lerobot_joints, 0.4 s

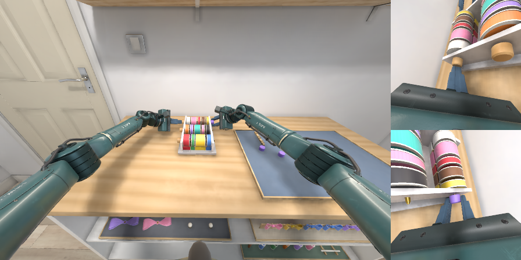R joints 75 16 -67 44 -93 41 91, 753 -84 828, 61 52 -59, 69 0 72, 23. L joints 74 19 -72 34 -49 40 48, 755 109 826, 58 -71 -40, -57 -1 -82, 0. Torso joints 243. Base. Head 1 33. Camera 118 2 1191, 84 2 -55, 3 -100 0
{"right_j1.pos": 74.9, "right_j2.pos": 16.3, "right_j3.pos": -66.5, "right_j4.pos": 43.8, "right_j5.pos": -93.4, "right_j6.pos": 41.5, "right_j7.pos": 91.5, "right_grip.pos": 21, "left_j1.pos": 74.4, "left_j2.pos": 18.6, "left_j3.pos": -72.4, "left_j4.pos": 33.8, "left_j5.pos": -49.1, "left_j6.pos": 39.9, "left_j7.pos": 47.7, "left_grip.pos": 0, "t1.pos": 242.9, "forward.pos": 0.0, "left.pos": 0.0, "turn_left.pos": 0.0, "pan.pos": 1.5, "tilt.pos": 33.3}

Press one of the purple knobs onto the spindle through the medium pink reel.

{"right_j1.pos": 75.0, "right_j2.pos": 16.0, "right_j3.pos": -66.7, "right_j4.pos": 43.8, "right_j5.pos": -93.7, "right_j6.pos": 41.3, "right_j7.pos": 91.9, "right_grip.pos": 0, "left_j1.pos": 74.4, "left_j2.pos": 18.7, "left_j3.pos": -72.6, "left_j4.pos": 34.5, "left_j5.pos": -49.3, "left_j6.pos": 39.4, "left_j7.pos": 48.2, "left_grip.pos": 0, "t1.pos": 242.9, "forward.pos": 0.0, "left.pos": -0.1, "turn_left.pos": 0.0, "pan.pos": 1.5, "tilt.pos": 33.3}
